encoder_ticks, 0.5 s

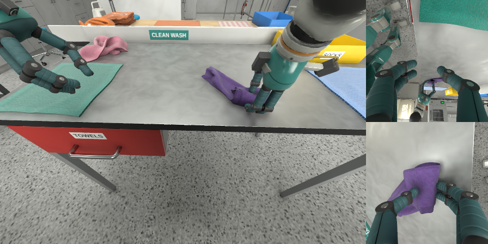R joints 102 60 -123 123 50 -55 -59, 424 -245 830, 36 -14 -92, -87 31 -39, 35, tips 0 -27 145, 12 26 146, -12 25 146. L joints 78 65 -80 89 125 -60 -165, 469 162 902, -12 -57 -82, 98 -21 0, 41, tips 0 29 146, 12 -28 147, -12 -28 147. Torso joints 483. Base. Head -10 48. Camera 186 -14 1036, 66 -12 -74, -17 -98 0
3209,2733,643,3450,2616,1417,1382,35,0,-27,145,12,26,146,-12,25,146,2931,2783,1142,3063,3471,1365,167,41,0,29,146,12,-28,147,-12,-28,147,483,0,0,2048,1935,2594

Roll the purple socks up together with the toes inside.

3214,2725,631,3449,2610,1423,1394,20,0,-18,145,12,19,146,-12,17,147,2931,2784,1142,3064,3471,1365,167,41,0,29,146,12,-28,147,-12,-29,146,483,0,0,2048,1935,2594
